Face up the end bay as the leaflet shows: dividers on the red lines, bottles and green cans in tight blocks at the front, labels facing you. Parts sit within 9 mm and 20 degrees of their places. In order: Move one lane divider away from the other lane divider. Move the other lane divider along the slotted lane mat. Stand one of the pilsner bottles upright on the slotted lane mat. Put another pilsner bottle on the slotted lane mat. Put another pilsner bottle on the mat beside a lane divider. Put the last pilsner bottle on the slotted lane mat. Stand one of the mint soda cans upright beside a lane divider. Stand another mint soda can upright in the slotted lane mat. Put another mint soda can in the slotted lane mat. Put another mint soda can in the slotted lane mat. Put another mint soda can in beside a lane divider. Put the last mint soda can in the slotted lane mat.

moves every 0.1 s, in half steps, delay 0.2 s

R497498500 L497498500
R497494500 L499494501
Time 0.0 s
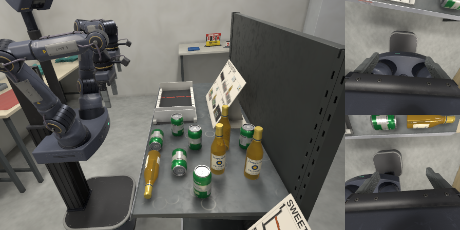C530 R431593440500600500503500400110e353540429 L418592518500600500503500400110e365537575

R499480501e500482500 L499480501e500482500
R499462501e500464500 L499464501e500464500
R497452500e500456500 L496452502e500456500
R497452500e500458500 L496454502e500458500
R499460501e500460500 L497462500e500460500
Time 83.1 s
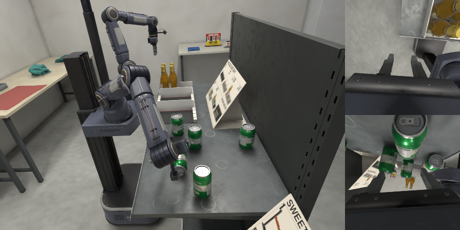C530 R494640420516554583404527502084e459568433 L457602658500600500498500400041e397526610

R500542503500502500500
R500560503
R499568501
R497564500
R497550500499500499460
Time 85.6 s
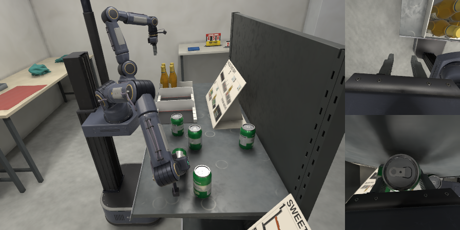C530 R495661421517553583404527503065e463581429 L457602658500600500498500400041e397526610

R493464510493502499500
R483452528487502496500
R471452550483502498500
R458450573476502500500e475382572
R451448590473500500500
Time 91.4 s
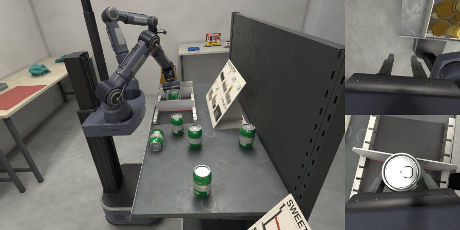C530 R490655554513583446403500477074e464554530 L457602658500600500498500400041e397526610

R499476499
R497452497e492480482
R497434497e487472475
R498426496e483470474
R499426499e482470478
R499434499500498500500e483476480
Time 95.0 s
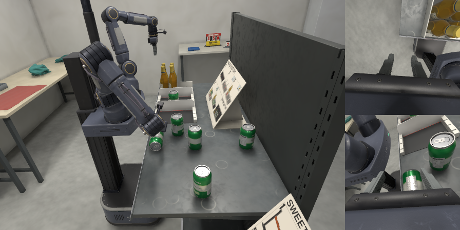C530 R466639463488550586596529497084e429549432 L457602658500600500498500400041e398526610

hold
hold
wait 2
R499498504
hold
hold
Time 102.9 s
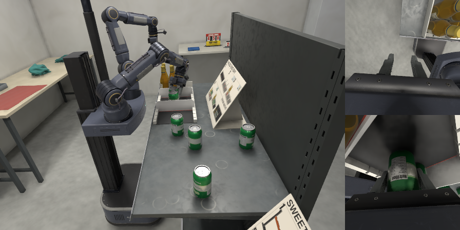C530 R489655571469586458580500441068e474571533 L457602658500600500498500400041e397526610

hold
R499498499
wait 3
R497474497
R497450497
R499432499e491474486
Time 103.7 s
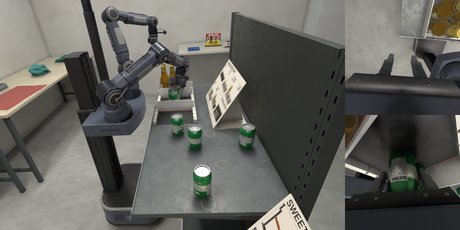C530 R489655571469585458580500441074e474571533 L457602658500600500498500400041e397526610

R499426499e491474486
R499428499
R498430496500498500500
R502450486501492499500
R511466473504486498500
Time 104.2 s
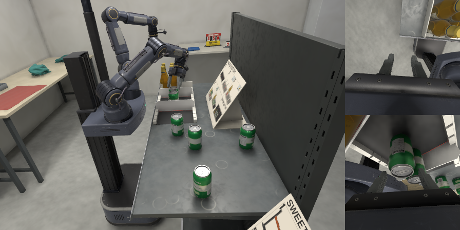C530 R489637571469586458581500441074e472564530 L457602658500600500498500400041e397526610

R526474445506480500500
R537480418507476498510
R547482397507472498500
R551486390507468498500
R554488387506468497500
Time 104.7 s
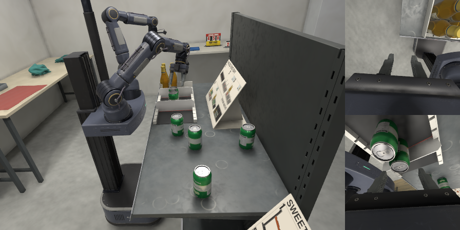C530 R496629557478588458590502456074e471555520 L457602658500600500498500400041e397526610

R557490384504468498500
R560492384504466498500
R561494385504464498500
R560496390503462497500e491490424
R563498387501462496500
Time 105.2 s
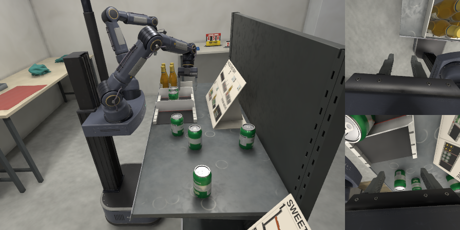C530 R512626527492590458599502485084e470547497 L457602658500600500498500400041e397526610

R563500389500462497500
R566502392500460497500
R569506395500460497500
R571506392498462496500
R572506397496464496500
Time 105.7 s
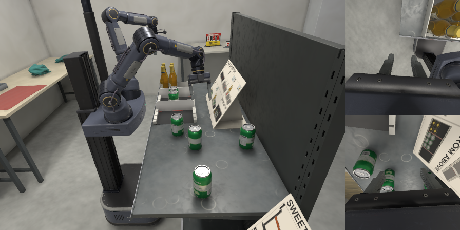C530 R530627497509591459598500522084e467545479 L457602658500600500498500400041e397526610

R576508399496464496500
R577510403496468496500
R582510401496472496500
R583508405496474496500
R585508410496476496500
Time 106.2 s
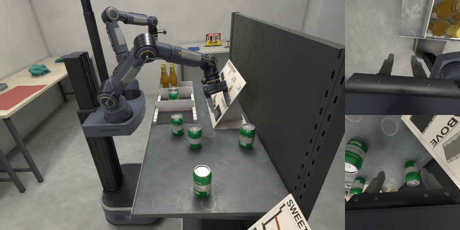C530 R551630469524589461586499552084e468549466 L457602658500600500498500400041e397526610

R580506421496480496500
R570504434496486496500
R549502455497490497500
R529500475499494499500
R515498489
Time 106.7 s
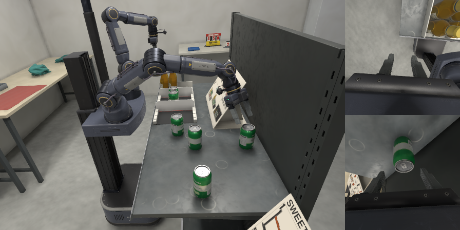C530 R572631448533587463575500566084e476563460 L457602658500600500498500400041e397526610

hold
hold
hold
R497498500
hold
R499508499
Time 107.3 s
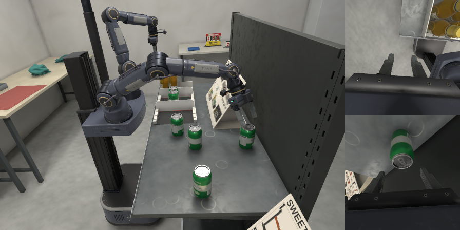C530 R575632445534587463573500568084e478567460 L457602658500600500498500400041e397526610

R500524497
R501540496e508522491
R501552499
R500552500
R497546500
R497532500499500499460
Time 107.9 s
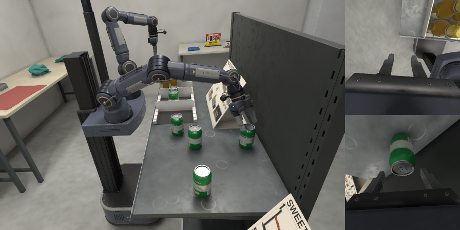C530 R576639445534587463574500568084e480570459 L457602658500600500498500400041e397526610

R499520499499500499460
R497510500500500500460
hold
R497498500500500500460
R497498500500500500490
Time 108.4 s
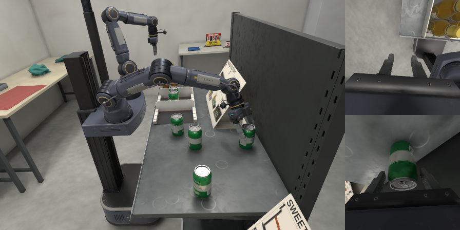C530 R576648445534586463574500568074e482573459 L457602658500600500498500400041e397526610

R497498500500500500490
R497498500500500500490
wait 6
R499498501
R497498503
hold
hold
hold
R497484500501504499500
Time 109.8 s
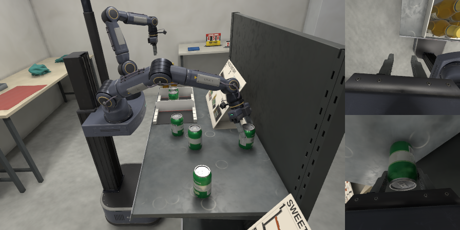C530 R576648445534586463574501568065e482573459 L457602658500600500498500400041e397526610

R494470503501508499500
R478460512500520500500
R460460526500534500500
R436458544499546499500
R416456559497550500500
R407454567499552501500
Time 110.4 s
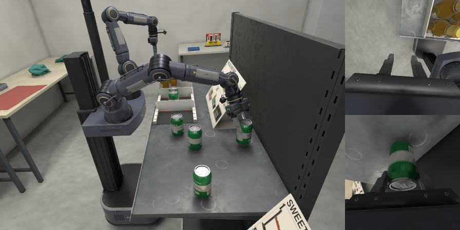C530 R571642448528587459583500556065e480568462 L457602658500600500498500400041e397526610

R404456573500556500500
R405460575500558500500e483466531
R403462577500558500500
R405464578499560501500
R406464582500562503500
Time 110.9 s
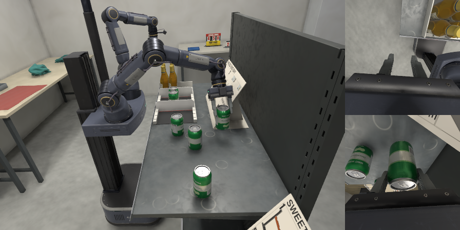C530 R548631466505586450600500509065e474555472 L457602658500600500498500400041e397526610

R409466588501562501500
R411468589500564500500
R411468595500568500500
R415470596499568501500
R418472602499568501500
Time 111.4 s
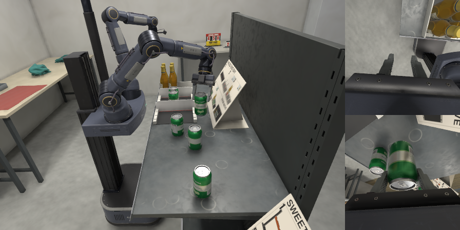C530 R523622489477587456589500454065e470548480 L457602658500600500498500400041e397526610

R421476604500566500500
R426478605501562501500
R427478607501560501500
R432482608500558500500
R436486609500554500500
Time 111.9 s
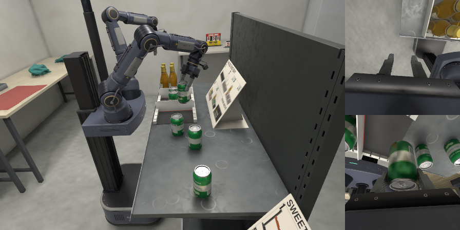C530 R502616517455586477546500411065e466543487 L457602658500600500498500400041e397526610

R437488613501550501500
R440490610503544500500
R440492613501542499500
R442496612500538500500
R448500599501530501500
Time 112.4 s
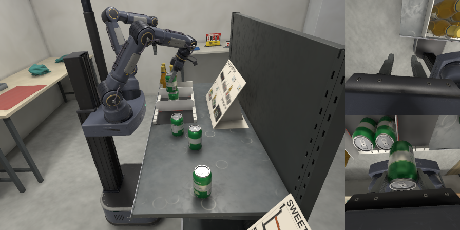C530 R485613546449586500500500400065e461539494 L457602658500600500498500400041e397526610

R457502583503524500500
R469500558501518499500
R481500536500512500500
R492500515
hold
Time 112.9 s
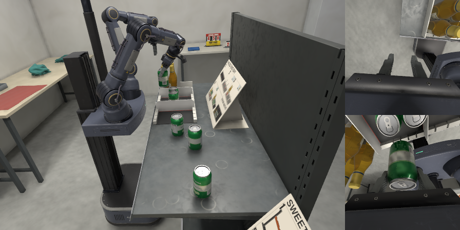C530 R473613571452587513474500404065e457537503 L457602658500600500498500400041e397526610

R499496499
hold
R497500497
R497520497
R499542499
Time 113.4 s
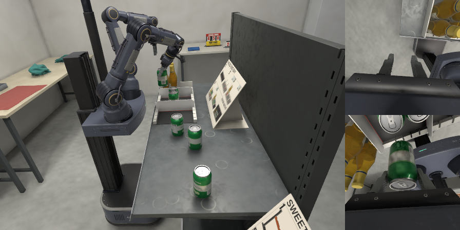C530 R472614573452586514471500404065e457537504 L457602658500600500498500400041e397526610

R500564500
R499578499501500499500
R498586496
R498582496
R499572499
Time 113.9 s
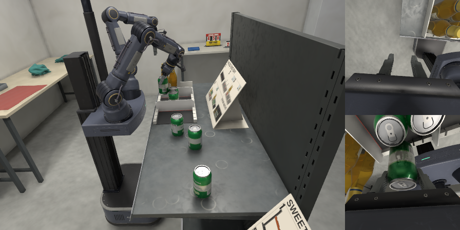C530 R472630573452587514472500404065e461541507 L457602658500600500498500400041e397526610

R499558499
R500540497
R498524496
R497510497e508508500
R499500499e506504497
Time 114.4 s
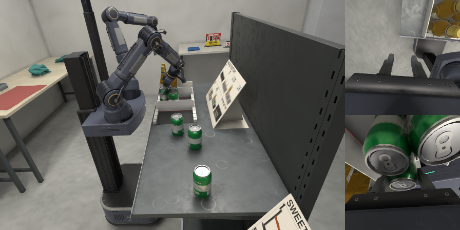C530 R472647573452587514472500404065e467548512 L457602658500600500498500400041e397526610

hold
R499500499
R499502499499500499510
R499502499499500499509
hold
hold
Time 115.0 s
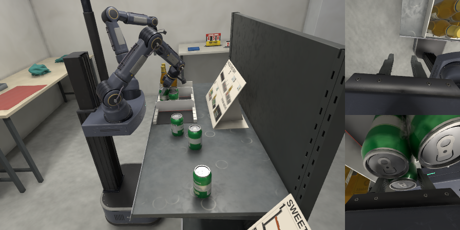C530 R472647573452587514472500404065e468549511 L457602658500600500498500400041e397526610

hold
hold
hold
hold
hold
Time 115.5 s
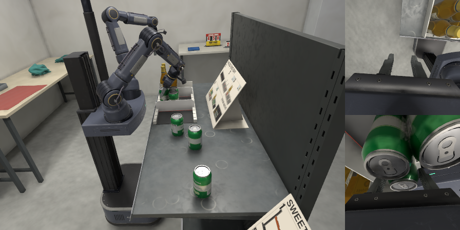C530 R472648573452587514472500404074e468549512 L457602658500600500498500400041e397526610

hold
hold
R498500496
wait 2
R499498499
R499494499
R499476499
R499456499
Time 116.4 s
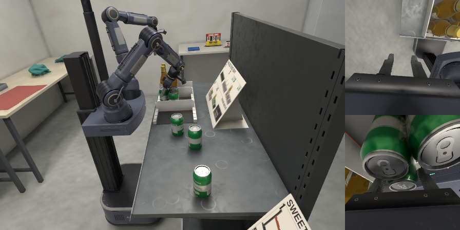C530 R472648573452587514472500404074e468549512 L457602658500600500498500400041e397526610

R497438497
R497434497500502500500
R500440492497506497500
R503454479491512492510
R510464453485522487500
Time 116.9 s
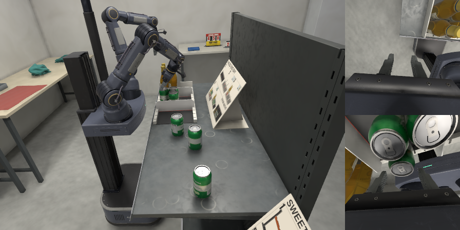C530 R472636573453587514471500404074e464543508 L457602658500600500498500400041e397526610

R516468426481530483500
R525476401478538477500
R528484385476544473500
R528494380479544473500
R527502381482540475500
